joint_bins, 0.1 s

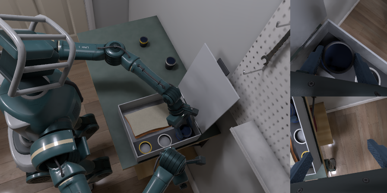R joints 109 82 -88 115 -86 95 -147, 406 -386 206, 26 1 -97, 0 -100 -1, 110. L joints 85 -13 -94 49 90 -51 -4, 554 -223 69, 24 -51 -82, -91 -42 -1, 59. Torso joints 316. Base. Camera 164 -510 1119, 24 42 -87, 93 -36 7

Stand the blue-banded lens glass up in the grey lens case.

128 128 128 128 128 128 128 255 128 128 128 127 128 128 128 160 128 128 128 128
